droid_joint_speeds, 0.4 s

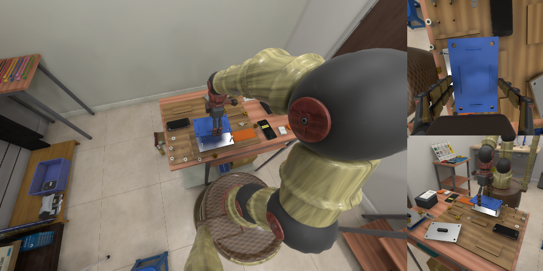R joints -5 -10 28 115 1 47 -83, 432 37 111, 1 1 -100, 100 -4 1, 111. Torso joints 108. Camera 37 178 761, 46 -10 -88, -21 -98 0

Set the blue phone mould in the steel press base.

[0.03, -0.04, 0.03, 0.08, -0.01, -0.06, -0.20, 0.22, 0.000]
